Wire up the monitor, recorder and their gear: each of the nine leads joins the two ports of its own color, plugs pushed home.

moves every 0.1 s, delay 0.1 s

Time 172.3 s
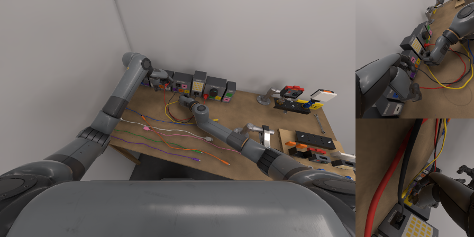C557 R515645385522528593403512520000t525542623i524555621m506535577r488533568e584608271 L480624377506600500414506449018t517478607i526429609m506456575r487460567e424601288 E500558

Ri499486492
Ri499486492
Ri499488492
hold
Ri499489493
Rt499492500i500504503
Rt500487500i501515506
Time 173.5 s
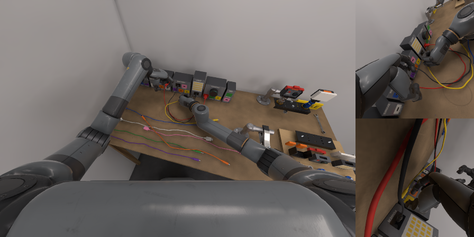C557 R515645385522528593403512520009t525525624i525566624m506535577r488533568e584608271 L480624377506600500414506449018t517478607i526429609m506456575r487460567e424601288 E500558

hold
Ri500501500
hold
hold
R499494495
R499486488
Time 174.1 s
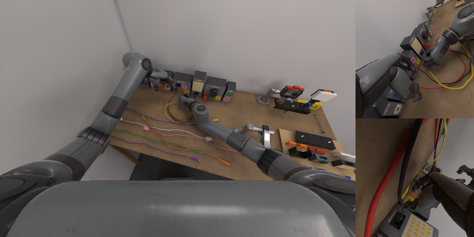C557 R515645384522528593403512520014t525524624i526575625m506535577r488533568e584608271 L480624377506600500414506449018t517478607i526429609m506456575r487460567e424601288 E500558

R502473479501500500500
R507463474
R510464474500500500500 L501499499
R510470480
R506481488
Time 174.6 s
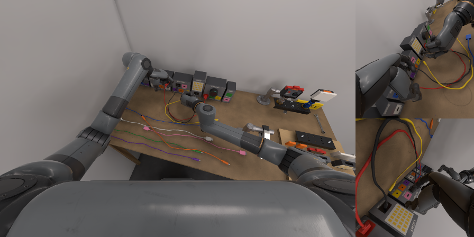C557 R518629373522527594403512519014t525525624i526575625m506535577r488533568e597601269 L480623377506600500414506449018t517478607i526429609m506456575r487460567e424601288 E500558

R502491495
hold
L499500500
hold
hold
Lt508490501i500504501m500504499r500503499
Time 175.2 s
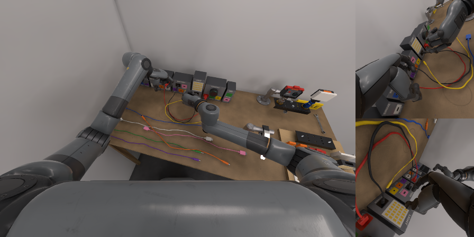C557 R519625370522527594403512520014t525525624i526575625m506535577r488533568e601598268 L480623377506600500414506449018t517478607i526429609m506456575r487460567e424601288 E500558

hold
Lt507490500m500504499r500503499
L501500500t503492500i500504501m500504499r500503499
Li500504501r500503500
Lt501497502m500502500
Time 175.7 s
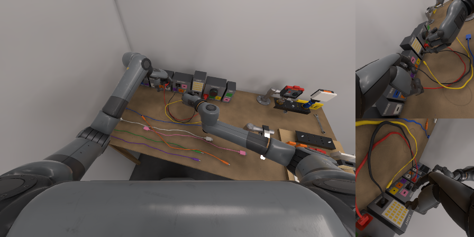C557 R519625371522527594403512520014t525525624i526575625m506535577r488533568e601598268 L480624377506600500414506449003t526467608i526434610m506461574r487464566e424601288 E500558

Lt500499503i499504501m500502502r500502501
Lt500501504i500504501r500501502
Lt500501504m500501502r500501502
Lt500502504i500503501m500501501
Lt500502503
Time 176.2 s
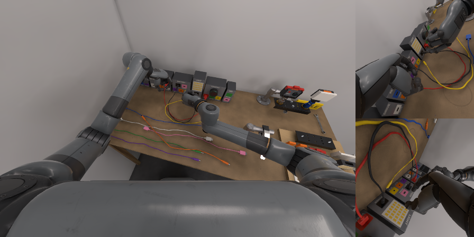C557 R519625371522527594403512520014t525525624i526575625m506535577r488533568e601598268 L480624377506600500414506449000t526465614i525440612m506465576r488467568e424601288 E500558

Lt500502503i500501501
R500499500t492476500i502518501m500507500r499507498 Li500499502
R499495501498503502500t492470500i502523501 Lt500501502
R498489501497506504500t493469498i502524500r499506500 Lt500501502
R495479502495511508500t498480497i502516498m500504499 Li500498502
R493471503492515511500 L499500500t500501502
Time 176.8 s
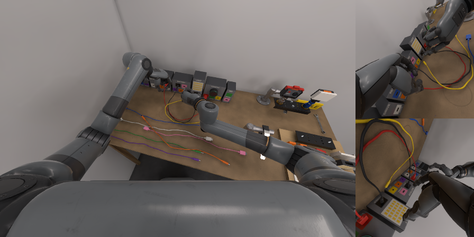C557 R518622371527531591404509526060t517494624i528600625m506542577r487540566e600597269 L480624377506600500414506449000t526468618i525440615m506465576r488467568e424601288 E500558

R491466503490518513500e482501521 Lt500501502
R491463503489520514500 Lt500501502i500498502
R492462504489521515500 Lt500502502
R493464504489521515500 Lt499504502
R493470503490520515500 Lt499505503i500498502
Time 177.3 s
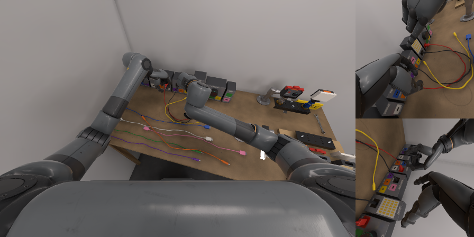C557 R515604372544557569419492558071t517487622i529604624m506544575r487540567e589599280 L480624377506600500414506449002t526470621i525437618m506465576r488467568e424601288 E500558

R494478504490521515500 Lt499505503
R495489505490521515500 Li500498502
R495499504489521515500 Li500498502
R495511504489521514500 Li500498502
R496521504490520514500 Li500497502
